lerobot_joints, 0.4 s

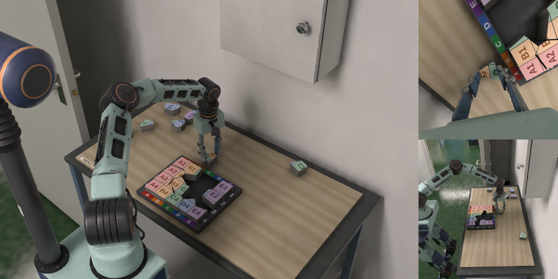R joints -46 71 -56 71 59 66 98, 620 185 880, 1 0 -100, -94 35 0, 47. Torso joints 408. Base. Camera -397 -698 2094, 57 50 -65, 64 -77 -3
{"j1.pos": -45.9, "j2.pos": 70.9, "j3.pos": -55.8, "j4.pos": 71.3, "j5.pos": 58.7, "j6.pos": 66.3, "j7.pos": 97.6, "grip.pos": 34, "t1.pos": 408.5, "forward.pos": 0.0, "left.pos": 0.0, "turn_left.pos": 0.0}

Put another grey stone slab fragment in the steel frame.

{"j1.pos": -46.7, "j2.pos": 68.6, "j3.pos": -57.2, "j4.pos": 72.0, "j5.pos": 57.5, "j6.pos": 68.2, "j7.pos": 96.8, "grip.pos": 29, "t1.pos": 408.0, "forward.pos": 0.0, "left.pos": 0.0, "turn_left.pos": 0.0}
